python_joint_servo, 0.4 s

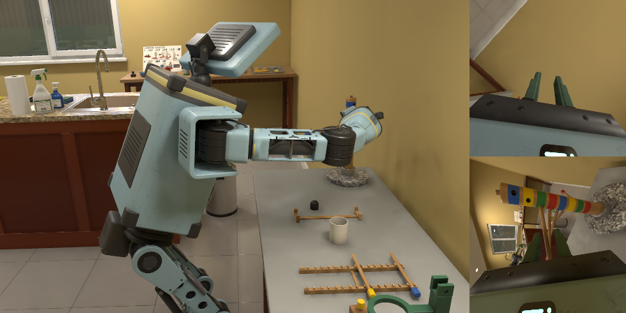R joints 109 25 -85 67 -45 34 9, 687 1 278, 32 88 -34, 29 -44 -85, 27. L joints -3 57 69 79 96 -64 66, 364 781 265, 93 5 -38, 33 38 86, 27. Torso joints 426. Base. Camera -313 -1271 732, 36 87 -34, 92 -39 -3
right.servo_j([1.897, 0.434, -1.479, 1.169, -0.777, 0.600, 0.149])
right.gripper.move(0.027)
left.servo_j([-0.050, 0.987, 1.203, 1.373, 1.683, -1.114, 1.158])
left.gripper.move(0.027)
torso.move(0.426)
base.move(0.000, 0.000, 0.000)

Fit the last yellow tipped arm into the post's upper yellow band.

right.servo_j([1.976, 0.686, -1.597, 1.438, -0.856, 0.639, 0.164])
left.servo_j([-0.050, 0.986, 1.201, 1.373, 1.681, -1.112, 1.158])
